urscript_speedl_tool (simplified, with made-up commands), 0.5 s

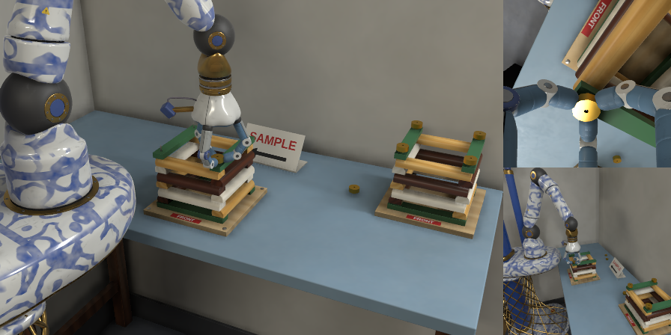R -68 518 1026, -1 100 0, 37 0 93, 19, tips 0 -18 132, 14 9 132, -14 10 132. Base. Camera 1463, 0 46 89, 100 0 0

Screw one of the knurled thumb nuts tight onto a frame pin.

speedl(in_tool([0.002, 0.001, 0.002, 0.01, 0.01, 2.24]), a=5)
rq_move(249)
set_thumb([0.000, 0.000, 0.000])
set_index([-0.001, -0.001, -0.002])
set_middle([-0.002, -0.003, 0.000])
set_base([0.000, 0.000, 0.000])
